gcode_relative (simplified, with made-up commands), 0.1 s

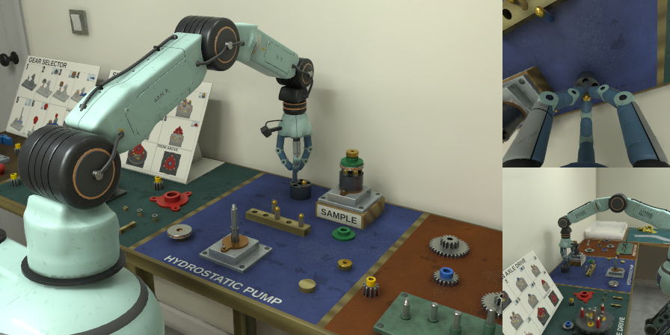R 653 13 94, 1 0 -100, 78 63 1, 8, tips 0 -11 146, 11 6 146, -11 6 147. Base. Camera -508 -736 657, 73 57 -38, 60 -80 -3

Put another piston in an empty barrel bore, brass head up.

G91 G1 X-0.4 Y-0.6 Z-2.1 A0.0 B0.0 C0.0 S0.0
